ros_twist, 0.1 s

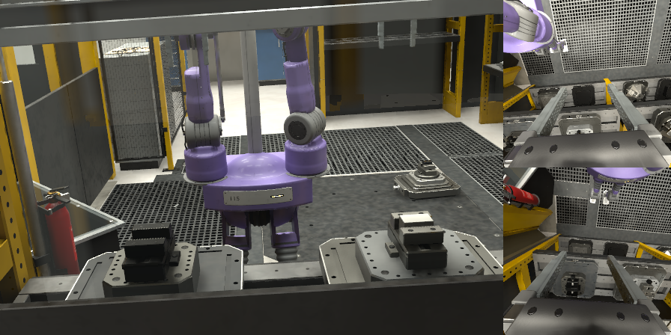R 379 -155 1339, 0 0 -100, 0 100 0, 80. L 179 437 1325, 0 0 -100, 0 100 0, 80. Camera 1866 13 1531, -95 -1 -32, 1 100 -6

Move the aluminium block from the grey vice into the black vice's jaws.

right_twist: {linear: {x: -0.057, y: -0.088, z: -0.009}, angular: {x: 0.00, y: 0.00, z: 0.00}}
right_gripper: {position: 0.080}
left_twist: {linear: {x: 0.142, y: -0.028, z: -0.052}, angular: {x: 0.02, y: -0.38, z: 0.00}}
left_gripper: {position: 0.080}
